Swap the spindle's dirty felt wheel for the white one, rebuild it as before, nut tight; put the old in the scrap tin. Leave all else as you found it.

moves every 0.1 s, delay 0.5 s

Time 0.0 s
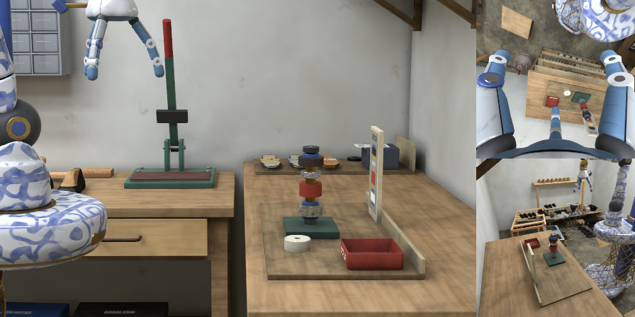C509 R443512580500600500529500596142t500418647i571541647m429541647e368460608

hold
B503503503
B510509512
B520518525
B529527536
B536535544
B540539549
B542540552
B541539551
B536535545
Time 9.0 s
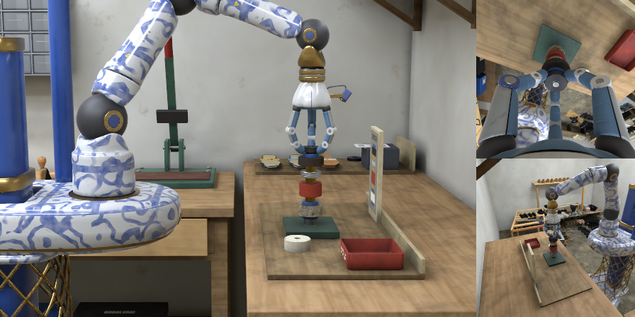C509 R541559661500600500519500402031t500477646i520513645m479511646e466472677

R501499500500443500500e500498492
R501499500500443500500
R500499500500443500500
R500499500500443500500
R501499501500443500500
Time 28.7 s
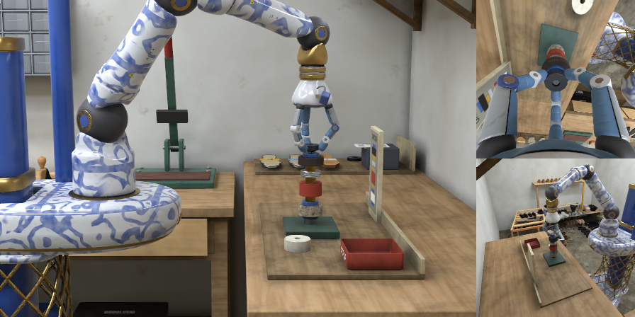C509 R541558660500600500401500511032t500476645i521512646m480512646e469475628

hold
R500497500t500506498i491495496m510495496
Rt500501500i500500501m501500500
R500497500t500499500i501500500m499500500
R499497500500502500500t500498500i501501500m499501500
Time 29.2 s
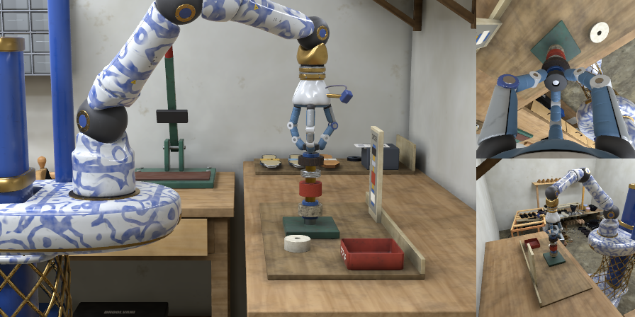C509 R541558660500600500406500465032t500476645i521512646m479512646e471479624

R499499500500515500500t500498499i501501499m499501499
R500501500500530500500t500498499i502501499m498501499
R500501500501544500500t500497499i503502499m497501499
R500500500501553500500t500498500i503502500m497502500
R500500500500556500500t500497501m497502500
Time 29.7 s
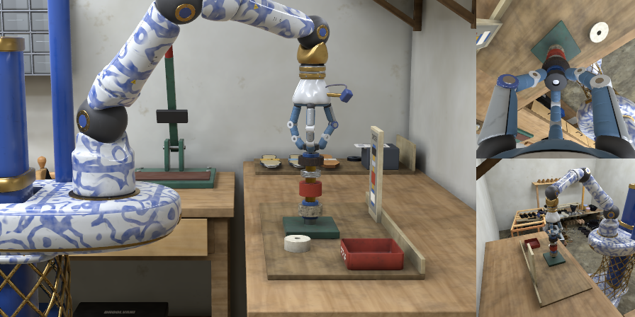C509 R541557660500600500405500468036t500474646i523513647m477513647e471478624

R500500500500556501500i502501501m498501501
R500500500500557501500
R500499500500557501500t500499501
R500500500500557500500t500499501
R500500500500557500500e498496511
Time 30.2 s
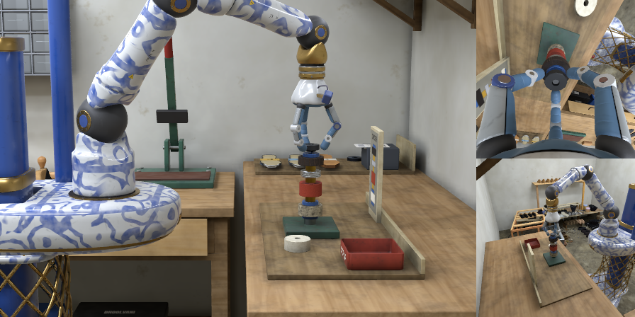C509 R541558660500600500415500553044t500470645i526515646m474515646e468474631

R500500500500557500500
R500500500500556501500
R500500500500557501500
R500499500500557500500
R500499500500557500500
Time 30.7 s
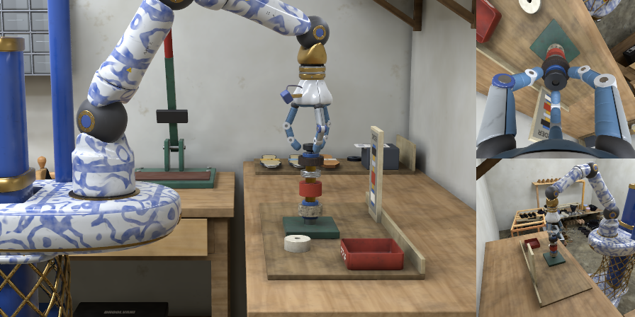C509 R541557660500600500493500600046t500469647i527515647m473516647e467471638

R500500500500557500500
R500500500500557500500
R499500500500557500500
R499500500500557501500
R500500500500557501500e500499505
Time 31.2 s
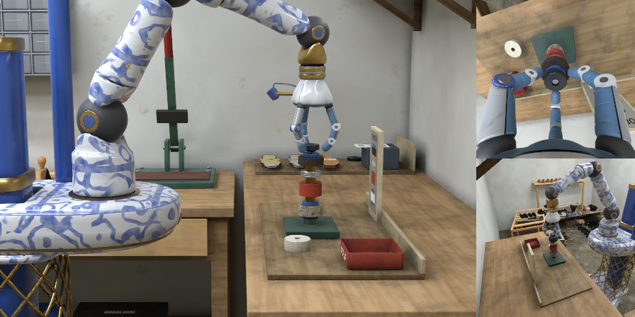C509 R541557660500600500588500547046t500469647i527515647m473516647e466469645

R501500500500557500500
R500500499500557500500
R500499500500557500500
R500499500500557500500
R500500500500557500500
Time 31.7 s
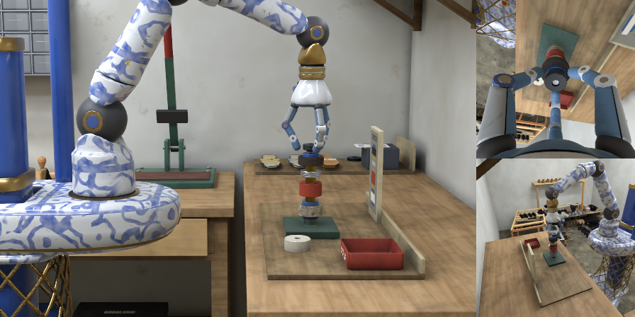C509 R541558660500600500585500447046t500469647i527515647m473516647e466468650

R500500500500557500500
R500500500500557500500
R500500500500557500500
R500500500499557500500
R500500500499556500500
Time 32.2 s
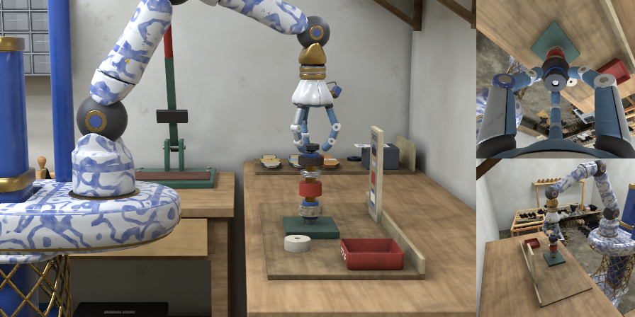C509 R541557660500600500507500400046t500469647i527515647m473516647e465468654

R500500500500549500500
R500499500500539500500e500500501
R500499500500522500500
R500500500500508500500
hold
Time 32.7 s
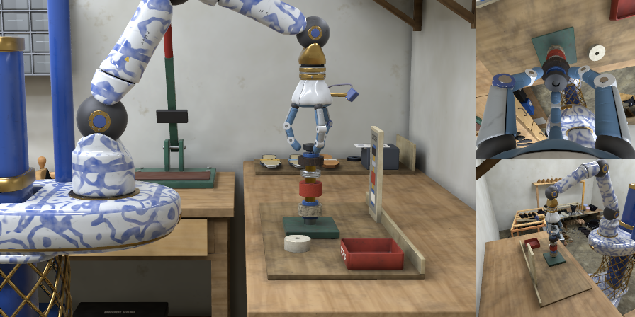C509 R541558660500600500417500444046t500469647i527515647m473516647e465468659

hold
Rt500503500i498499500m503498500
Rt500509500i493496500m508496500
Rt500502499i498499499m502499499
Rt500507498i491495497m509495497
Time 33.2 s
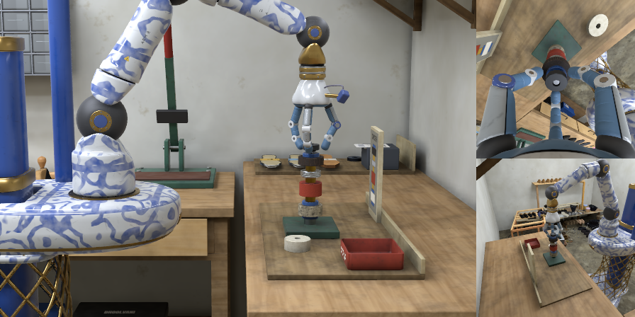C509 R541558661500600500402500478046t500469647i527515647m473516647e465468659

Rt500504500i499500500m501499500
Rt500503501i501501501m499500501
Rt500501500i496498499m504498499
Rt500507496i487492494m513493494
Rt500513493i479488489m520489489
Rt500514494m520489490
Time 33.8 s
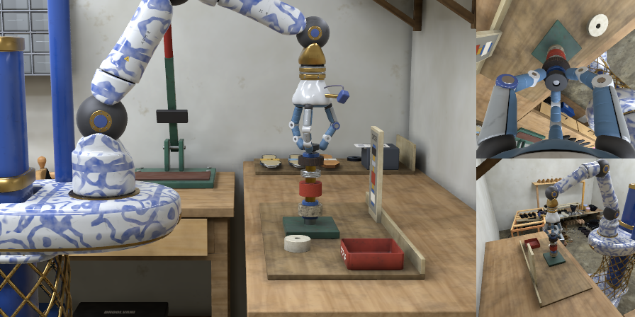C509 R541558660500600500402500478035t500476646i523513646m478513646e465468659

R500499500500497500500t500513494
R500499500500485500500m519490491
R500499500500470500500
R500499499500456500500i481489491
R500499499500447500500
R500499500500443500500
